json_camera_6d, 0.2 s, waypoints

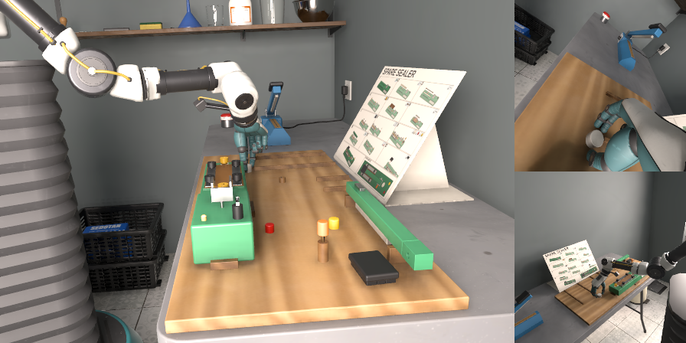R -27 -19 1105, 5 96 26, 18 -27 95, 36, tips 15 21 125, 24 72 125, 6 72 125, -10 40 66, -21 39 60. Base. Camera 315, -5 -96 -27
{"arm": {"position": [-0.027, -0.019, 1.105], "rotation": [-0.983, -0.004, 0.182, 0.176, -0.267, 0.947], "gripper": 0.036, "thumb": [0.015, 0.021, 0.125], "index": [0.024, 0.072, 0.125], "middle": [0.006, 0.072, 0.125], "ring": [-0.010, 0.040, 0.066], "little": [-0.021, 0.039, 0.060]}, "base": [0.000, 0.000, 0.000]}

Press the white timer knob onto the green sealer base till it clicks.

{"arm": {"position": [-0.027, -0.019, 1.105], "rotation": [-0.983, -0.004, 0.182, 0.177, -0.267, 0.947], "gripper": 0.026, "thumb": [0.015, 0.026, 0.125], "index": [0.024, 0.068, 0.125], "middle": [0.006, 0.068, 0.125], "ring": [-0.010, 0.040, 0.067], "little": [-0.022, 0.039, 0.059]}, "base": [0.000, 0.000, 0.000]}
